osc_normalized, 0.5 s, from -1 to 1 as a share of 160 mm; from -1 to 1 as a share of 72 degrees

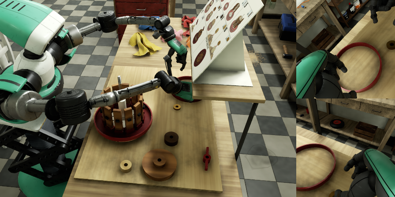R 717 13 111, -9 51 -86, 99 15 -2, 28, tips 15 17 125, 15 77 126, 6 43 74, -10 40 66, -21 39 60. L 677 207 121, -7 -11 -99, -93 36 3, 28, tips 15 -17 124, 15 -77 125, 6 -43 74, -10 -40 66, -22 -39 59. Base. Camera 658 -841 826, -9 75 -66, 99 11 -1

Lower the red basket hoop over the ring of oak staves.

[0.174, 0.246, -0.253, -0.013, -0.008, -0.097, 0.42, 0.000, 0.000, 0.000, 0.000, 0.000, 0.000, 0.000, 0.000, 0.000, 0.000, 0.000, 0.000, 0.000, 0.000, 0.000, 0.398, 0.353, -0.286, 0.008, -0.009, 0.262, 0.42, 0.000, 0.000, 0.000, 0.000, 0.000, 0.000, 0.000, 0.000, 0.000, 0.000, 0.000, 0.000, 0.000, 0.000, 0.000, 0.000, 0.000, 0.000]
